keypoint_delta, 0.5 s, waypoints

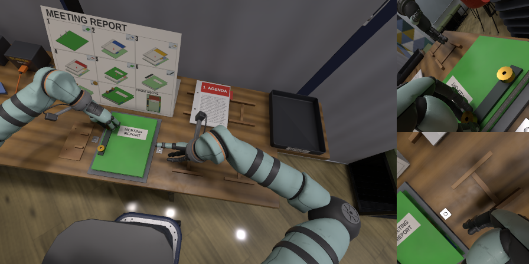R -35 561 190, -93 34 12, 34 94 -4, 81, tips 13 -10 103, 18 89 104, 3 90 105. L -238 634 296, -1 100 0, -97 -1 24, 13, tips 14 -26 104, 19 -52 105, 3 -52 104. Base. Camera 679, 11 90 42, 99 -12 0

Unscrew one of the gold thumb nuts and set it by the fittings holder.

R500500500t500500500i500500500m500500500 L501499499515501485488501517t501484494i498512495m500503499 B500500500
